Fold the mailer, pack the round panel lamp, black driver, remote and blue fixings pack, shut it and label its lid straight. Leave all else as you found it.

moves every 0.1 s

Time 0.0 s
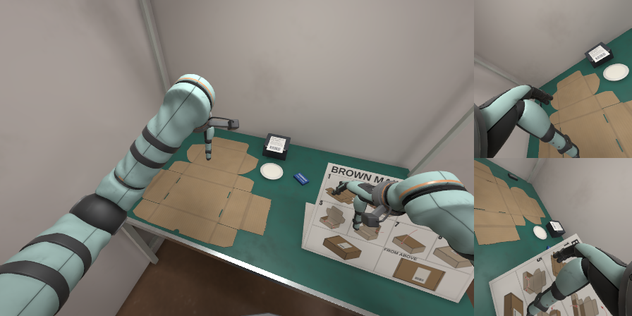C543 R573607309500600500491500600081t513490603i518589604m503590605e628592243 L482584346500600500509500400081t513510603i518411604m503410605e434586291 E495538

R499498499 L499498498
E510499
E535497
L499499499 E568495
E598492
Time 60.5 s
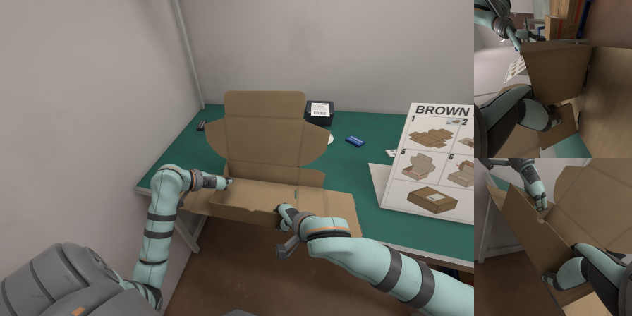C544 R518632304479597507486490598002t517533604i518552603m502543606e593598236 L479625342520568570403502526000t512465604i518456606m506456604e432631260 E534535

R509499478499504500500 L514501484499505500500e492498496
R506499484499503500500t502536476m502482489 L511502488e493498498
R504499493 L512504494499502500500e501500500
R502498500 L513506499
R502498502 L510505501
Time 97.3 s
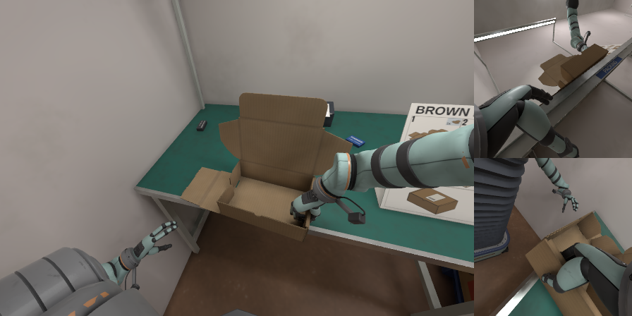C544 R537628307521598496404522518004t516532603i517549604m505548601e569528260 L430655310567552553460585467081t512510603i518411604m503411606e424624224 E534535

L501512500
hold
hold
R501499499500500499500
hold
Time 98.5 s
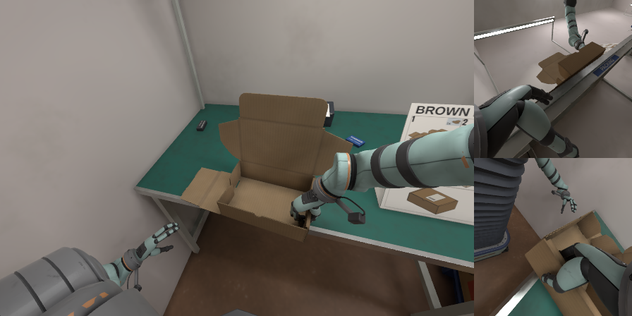C544 R538628307522598496404522518004t516532603i520549604m508548601e569527260 L430657310566553553459585466081t512510603i518411604m503411606e425625225 E534535

hold
Ri499485494m497487493
hold
hold
Ri497486494m499488493 L503476499t500495501i500504501m500501499
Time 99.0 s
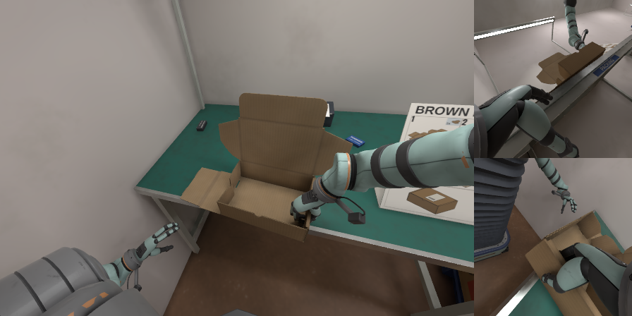C544 R538628307522598496404522518004t515532603i521550604m505548601e569528260 L430657310566553553459585466081t512510603i518411604m503411606e425625225 E534535

L505453498t500487502i500512502m500507500
L507445497t500483501i500516501m500512500
L509446497501501500500t500486500i500513500m500512500
L516449502500505504500t500490500i500510500m500512500
L525453507498510508500i500505500m500511500
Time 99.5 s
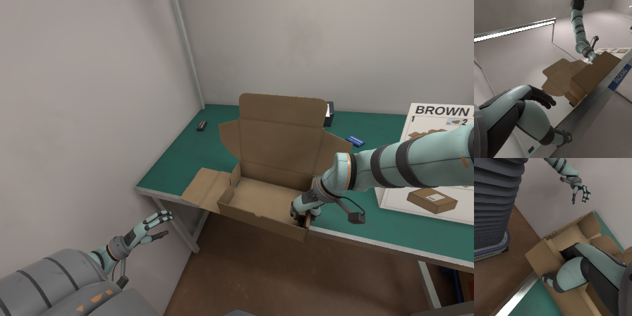C544 R538628307522598497404522518004t516532603i519549604m508549601e568528260 L434630310565556550454583467052t512492604i517429605m503425605e422620217 E534535

L534461512497515512500i500504500m500505500
L541468516496518515500t500498500i500501500m500499500e457491534
L545472518495520516500t500493500i500503500m500500499e451487550
L546475518495521517500t500499500i500501500m500502500
L546476519496521517500t500496500i500504500m500503500
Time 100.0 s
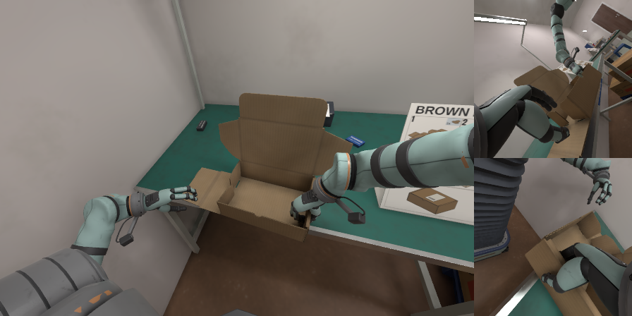C544 R538628307522597497404522518004t516532603i519549604m507549601e569528260 L456615318559578522424563481042t513486605i517433605m503430605e400614238 E534535

L547475519496520517500t500503500i500499500
L547476518495520518500
Rt498533479i498486494 L545481517496519517500
L535500512497514513500e513479562
L523520506498509508500e518500530
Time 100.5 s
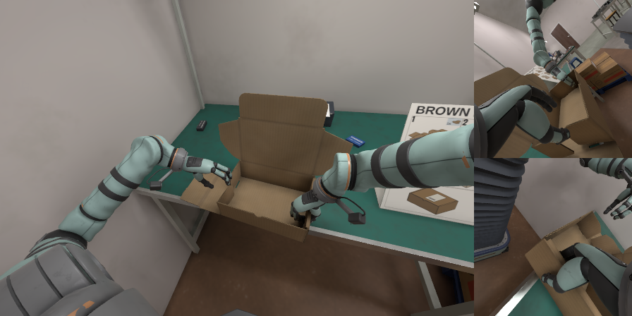C544 R537628307522598496404522518004t516532603i519549604m507549601e568527259 L478608327536593498407536507044t512488605i517433605m503432605e394599282 E534535

L513533501
L507536498501501501500
L503523498
hold
hold
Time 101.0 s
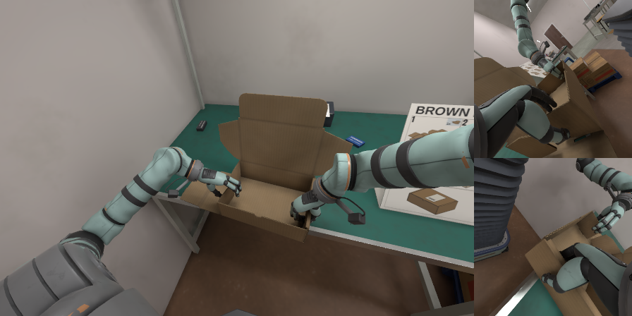C544 R538628307522597497404522518004t516532603i519549604m507549601e568527260 L482622327533594496406533511044t512489605i517432605m503432605e399605282 E534535

hold
L499499499500500501500t500495500i500505500m500505500
L498499500
L498499500500501502500t500495500i500505500m500505500
L498499500t500496500i500506500m500505500
